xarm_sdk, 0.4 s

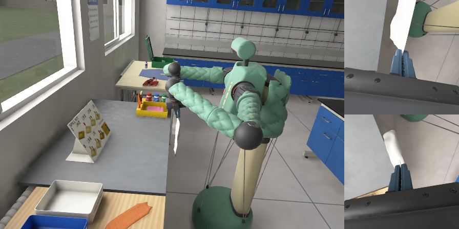R 494 49 377, -20 26 -95, -98 0 20, 2. L 494 333 376, -20 -26 -94, -98 0 21, 3. Base. Camera 544 1641 978, -1 -91 -42, -100 -2 8
right.set_servo_cartesian([494.4, 49.3, 377.4, 168.0, 14.9, -92.9])
right.set_gripper_position(17)
left.set_servo_cartesian([494.3, 332.7, 375.7, 167.7, -14.9, -86.9])
left.set_gripper_position(19)
base.move(0.0, 0.0, 0.0)

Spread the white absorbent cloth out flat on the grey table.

right.set_servo_cartesian([493.9, 42.4, 364.2, 167.8, 14.6, -92.9])
right.set_gripper_position(0)
left.set_servo_cartesian([494.5, 329.3, 362.1, 167.7, -14.5, -86.8])
left.set_gripper_position(3)
